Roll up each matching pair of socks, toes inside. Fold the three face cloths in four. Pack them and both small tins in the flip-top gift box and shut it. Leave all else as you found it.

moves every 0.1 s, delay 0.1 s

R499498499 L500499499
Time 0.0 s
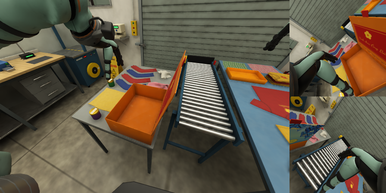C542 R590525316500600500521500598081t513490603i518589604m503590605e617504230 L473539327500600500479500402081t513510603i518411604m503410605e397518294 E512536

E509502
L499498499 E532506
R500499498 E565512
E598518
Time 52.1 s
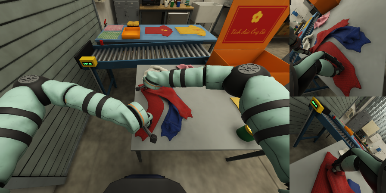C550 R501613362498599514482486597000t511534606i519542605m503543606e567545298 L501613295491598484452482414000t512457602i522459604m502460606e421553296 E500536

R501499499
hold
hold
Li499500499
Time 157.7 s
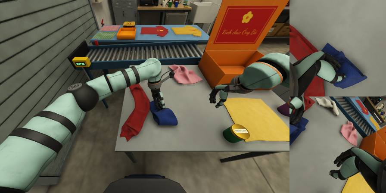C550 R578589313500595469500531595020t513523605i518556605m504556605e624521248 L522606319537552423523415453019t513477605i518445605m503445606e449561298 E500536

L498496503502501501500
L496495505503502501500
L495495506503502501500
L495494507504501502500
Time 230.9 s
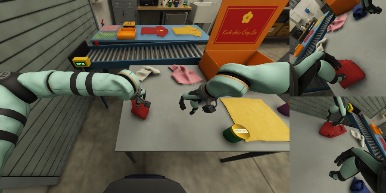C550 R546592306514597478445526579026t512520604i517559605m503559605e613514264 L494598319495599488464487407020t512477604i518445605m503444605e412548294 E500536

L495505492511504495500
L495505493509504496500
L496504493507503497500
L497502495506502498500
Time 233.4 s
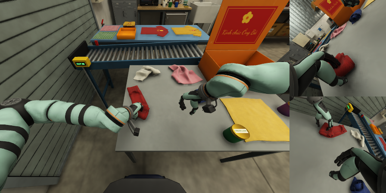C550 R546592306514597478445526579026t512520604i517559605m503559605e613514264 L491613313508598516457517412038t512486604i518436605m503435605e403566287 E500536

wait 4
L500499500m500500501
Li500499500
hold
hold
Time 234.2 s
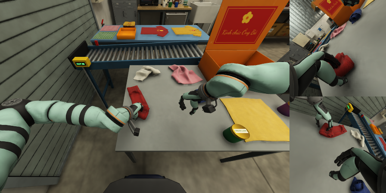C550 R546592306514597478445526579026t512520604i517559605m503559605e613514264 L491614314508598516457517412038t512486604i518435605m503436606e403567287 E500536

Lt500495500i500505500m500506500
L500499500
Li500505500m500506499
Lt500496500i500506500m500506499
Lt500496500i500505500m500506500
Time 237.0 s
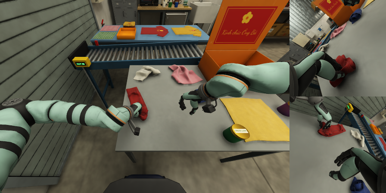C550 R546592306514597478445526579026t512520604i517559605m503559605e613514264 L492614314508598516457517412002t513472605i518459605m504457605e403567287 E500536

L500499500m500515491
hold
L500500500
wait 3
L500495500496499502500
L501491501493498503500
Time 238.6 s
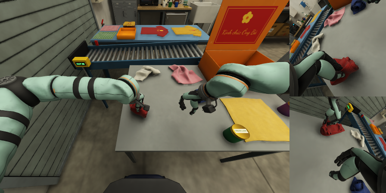C550 R546592306514597478445526579026t512520604i517559605m503559605e613514264 L492603316493598480468478408001t513473605i518459605m504458605e412551294 E500536

L500492505489494503500
L500492505488493502500
L500493505488493502500
L500494506489493503500
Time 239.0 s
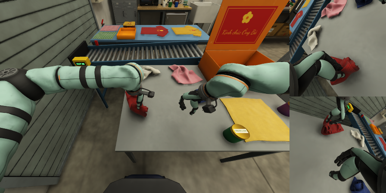C550 R546592306514597478445526579026t512520604i517559605m503559605e613514264 L493600318492592462479461411001t513473605i518460605m504458605e417546296 E500536

L500495506490493503500m500514492
L500496504491494502500
L500496503493495501500
L500496502495496501500
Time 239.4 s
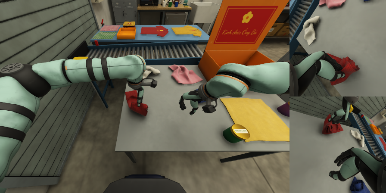C550 R546592305514597478445526579026t512520604i517559605m503559605e613514264 L493599320493585447489447416001t512473605i518460605m504458605e422543297 E500536

L499497501m501514492
L499498500
hold
hold
Lt507456474
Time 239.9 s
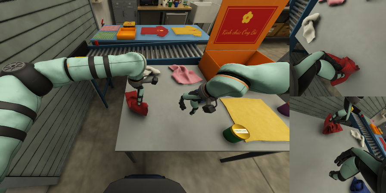C550 R546592305514597478445526579026t512520604i517559605m503559605e613514264 L493598320494583445491444417001t512473605i518460605m503459605e424543297 E500536

L498499500498499500500
L497500503496496500500
L496502506494493500500
L494502507493491500500
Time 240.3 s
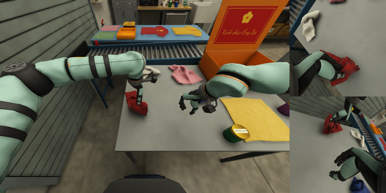C550 R546592305514597478445526579026t512520604i517559605m503559605e613514264 L492598322496581441495441420001t512473605i518460605m503459605e424543297 E500536

L493502508492490500500
L493503508491490500500
L493504508491490500500
L493504509492490499500m502514492
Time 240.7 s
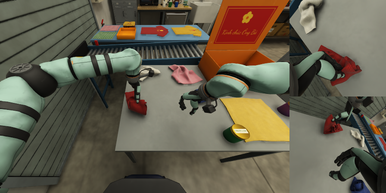C550 R546592305514597478445526579026t512520604i517559605m503559605e613514264 L490600325505573432505432427001t512473605i518460605m503459605e425544298 E500536

L493505509492491499500
L493506508492491498500
L492508509492491498500i495526483
L492510510492491498500
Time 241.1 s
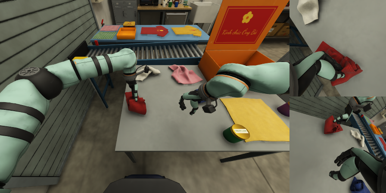C550 R546592305514597478445526579026t512520604i517559605m503559605e613514264 L488603329518562424514422439001t512473605i518460605m503459605e427547298 E500536

L494510508493492498500
L494508506495494498500t507455474i495526483
L496505503497496499500
L498501500m502514491
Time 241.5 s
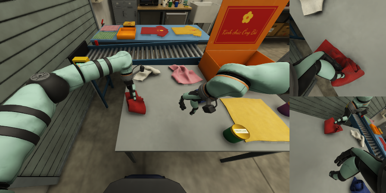C550 R546592305514597478445526579026t512520604i517559605m503559605e613514264 L486607333527554421517416449001t511473605i518461605m503459605e429551298 E500536

L499498499500499500500t508454473m502515491
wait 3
Lt507458477i496523486m501512493
Lt504474489i499507496m501502497
Lt502496497i500490500m500490499
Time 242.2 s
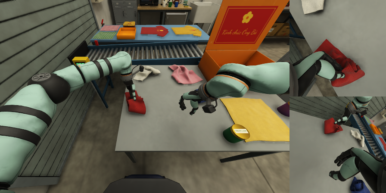C550 R546592305514597478445526579026t512520604i517559605m503559605e613514264 L485607333529553420518415450001t511473606i518461605m503459605e430552298 E500536

Lt501504499i500485501m500487500
Lt501506500i499485500m499488500
Lt500507500i498489499
Lt500503500i499497500m500498500
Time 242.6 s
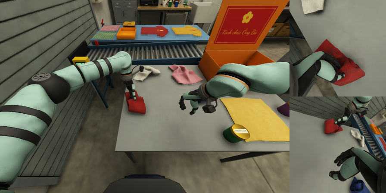C550 R546592305514597478445526579026t512520604i517559605m503559605e613514264 L485607333529553421518415450012t513473604i519449605m504448605e430552298 E500536

hold
hold
L500497499t500499500i500501500
Li500501500
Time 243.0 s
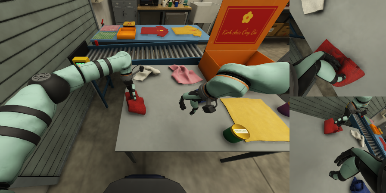C550 R546592305514597478445526579026t512520604i517559605m503559605e613514264 L485607333529553420518415450021t513478604i518443605m504444605e430552298 E500536

L499497498
L499497498
L499497499
hold
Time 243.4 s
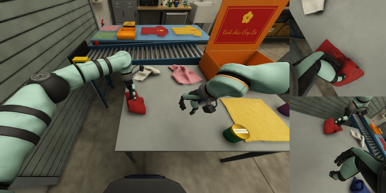C550 R546592305514597478445526579026t512520604i517559605m503559605e613514264 L485606333529553421518415450020t513477604i517444605m504444605e430551298 E500536

hold
hold
L496490507505500502500
L493483515510500504500
L494482512512500504500
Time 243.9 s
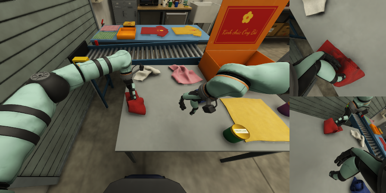C550 R546592305514597478445526579026t512520604i517559605m503559605e613514264 L485605335528556422519417447020t513477604i517444605m504444605e430550298 E500536

L497484507512500504500
L497486504511500504500
L498488503510499504500
L499489502509500503500
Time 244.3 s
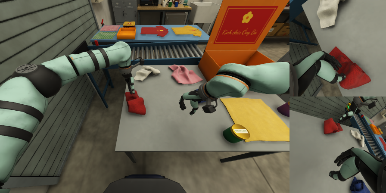C550 R546592305514597478445526579026t512520604i517559605m503559605e613514264 L483599340524570433524429434020t513477604i517444605m504444605e427544298 E500536

L499491500509501503500
L500492497510502503500
L502493494510503503500
L504494491510504503500
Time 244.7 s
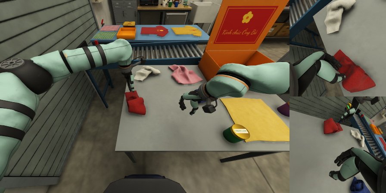C550 R546592305514597478445526579026t512520604i517559605m503559605e613514264 L483596341520579443527439425020t513477604i517444605m504444605e424540297 E500536

L506495489510504503500
L506495487510505503500
L507495485510505502500
L507495484510505502500
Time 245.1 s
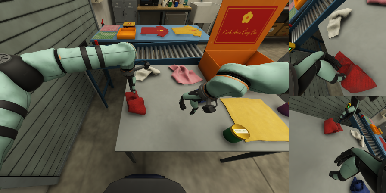C550 R546592305514597478445526579026t512520604i517559605m503559605e613514264 L485594337512589457524455414020t513477604i517444605m504444605e421537296 E500536

L506496485510505503500
L505497485510505503500
L504497485511505502500
L502499485512505502500
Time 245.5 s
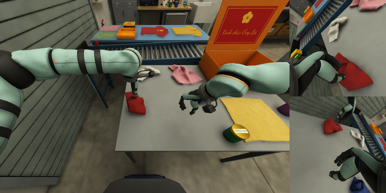C550 R546592305514597478445526579026t512520604i517559605m503559605e613514264 L488593331506595471518470406020t513477604i517444605m504444605e420534295 E500536

L500501485513504503500
L500504485514504502500
L500506484514505501500
L500506484514506501500
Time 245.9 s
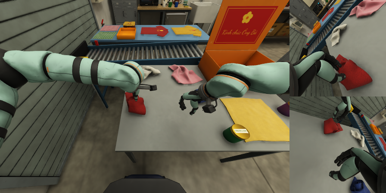C550 R546592306514597478445526579026t512520604i517559605m503559605e613514264 L488595326501600491512491401020t513477604i517444605m504444605e418532295 E500536

L500506486513505502500
L500506488510504501500
L500504491508503500500
L499501495
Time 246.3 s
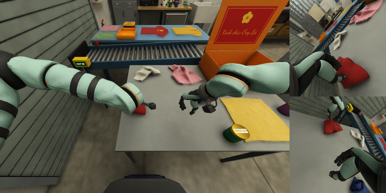C550 R546592306514597478445526579026t512520604i517559605m503559605e613514264 L489598321500600510505510401020t513477604i517444605m504444605e418534295 E500536

hold
L499499499
hold
L500499499501500500500t500503500i500497500m500497500
L500502498501501500500t500509500i500491500m500492500
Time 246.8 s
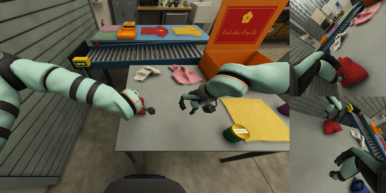C550 R546592306514597478445526579026t512520604i517559605m503559605e613514264 L489599320500599513504513401020t513477604i517444605m504444605e418535295 E500536

L500506496502502500500t500512500i500489500m500489500
L500509495503502500500t500509500
L500511495503502500500
L500512495
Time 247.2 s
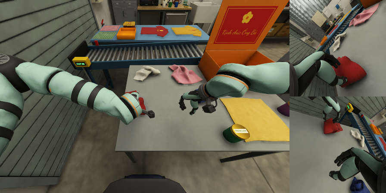C550 R546592306514597478445526579026t512520604i517559605m503559605e613514264 L489601319500599516501516401040t513487604i518434605m504434605e419537296 E500536

L500510496502501500500i500499500
L500509498
L499509499501500500500
L499509499501500500500
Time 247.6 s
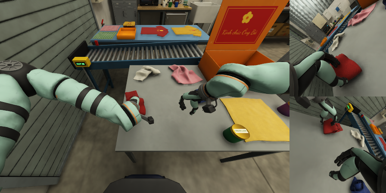C550 R546592306514597478445526579026t512520604i517559605m503559605e613514264 L489607318500598519500519402044t513489604i518433605m504433605e420541296 E500536

L500510499
L500508499501500500500
L499507499
L499506499
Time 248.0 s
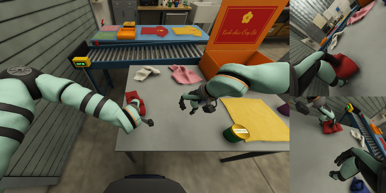C550 R546592306514597478445526579026t512520604i517559605m503559605e613514264 L489611318500598520500520402044t513489604i518432605m504433605e420545297 E500536

L499504499
hold
L500500499m500499500
hold
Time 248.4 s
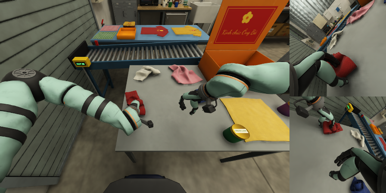C550 R546592306514597478445526579026t512520604i517559605m503559605e613514264 L489613318500598521500521402044t513489604i518432605m504433605e421547297 E500536

hold
Lt500497500i500503500m500502500
Lt500495500i500505500m500505500
L499499500t500495500i500505500
Lt500496500i500505500m500505500
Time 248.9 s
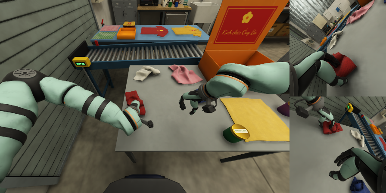C550 R546592306514597478445526579026t512520604i517559605m503559605e613514264 L489614318500598521500521402038t513486604i518436605m504435605e421547297 E500536

Lt500496500i500506500m500504500
Lt500496500i500506500m500504500
Lt500496500i500506500m500504500
Lt500496500i500506500m500504500
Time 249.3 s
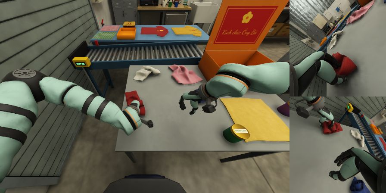C550 R546592306514597478445526579026t512520604i517559605m503559605e613514264 L489614318500598521500521402029t513482605i518442606m504438605e421547297 E500536

L500500499t500496500i500506500m500504500
Lt500495500i500506500m500504500
Lt500495500i500506500m500504500
Lt500495500i500507500m500504501
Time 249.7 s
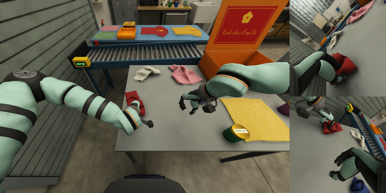C550 R546592306514597478445526579026t512520604i517559605m503559605e613514264 L489614318500598521500521402020t513478605i518448606m504443605e421547297 E500536

Lt500495500i500507499m500505500
L499500499t500495500i500508499m500505500
Lt500494500i500507499m500506500
Lt500493499i500507498m500505500
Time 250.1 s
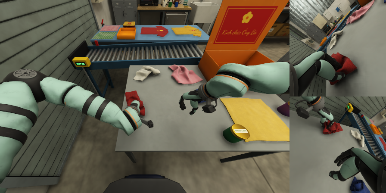C550 R546592306514597478445526579026t512520604i517559605m503559605e613514264 L489614318500598521500521402010t513474605i518454606m504448605e421547297 E500536

Lt500491499i500507498m500506500
Lt500496499i500503499m500506499
L499500499m500506499
Lm500506499
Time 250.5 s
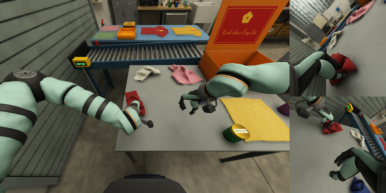C550 R546592306514597478445526579026t512520604i517559605m503559605e613514264 L489614318500598521500521402006t513473606i519457606m504454606e421547297 E500536

Lm500506500
Lm500506500
L499500499t500487496i499507497m500503498
Lt502471489i497517492m500508495
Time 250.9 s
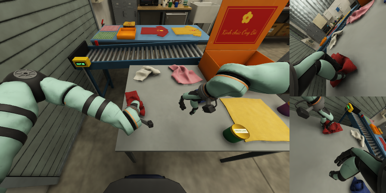C550 R546592306514597478445526579026t512520604i517559605m503559605e613514264 L489614318500598521500521402004t513475606i518458605m504458607e421548297 E500536

Lt505459478i496525485m501512491
L500500499t506455474i495527483m501514491
hold
L499500499
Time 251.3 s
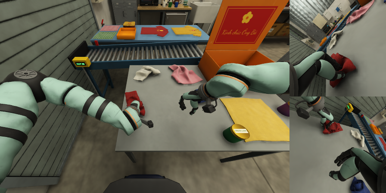C550 R546592306514597478445526579026t512520604i517559605m503559605e613514264 L489614318500598520500520402002t514473606i518459605m503459605e421548297 E500536

Li495528482
L499500500
hold
L500500500
hold
L499500501
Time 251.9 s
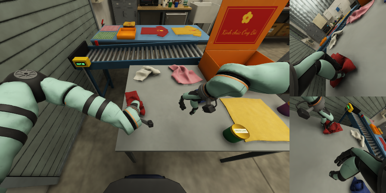C550 R546592306514597478445526579026t512520604i517559605m503559605e613514264 L489614319500598520500520402001t514473606i518458605m504459605e421548297 E500536

hold
hold
L499500501
hold
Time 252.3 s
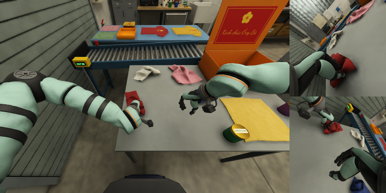C550 R546592306514597478445526579026t512520604i517559605m503559605e613514264 L489614319500598520500520402001t514473606i518458605m504459605e420548297 E500536

L499500501
hold
hold
L499500500
L499500501
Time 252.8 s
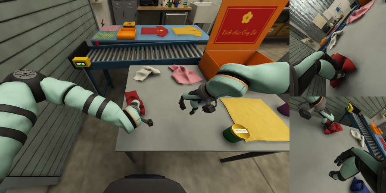C550 R546592306514597478445526579026t512520604i517559605m503559605e613514264 L489614320500598520500520402001t514472606i518458605m504459605e420548297 E500536

hold
hold
hold
L500495501496499500500
L500490502492498500500
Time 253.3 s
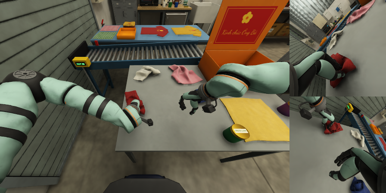C550 R546592306514597478445526579026t512520604i517559605m503559605e613514264 L489614320500598520500520402001t514472606i518458605m504459605e420548297 E500536

L499487503490498500500
L499485504488497499500
L500484504487497499500
L500484504487497500500
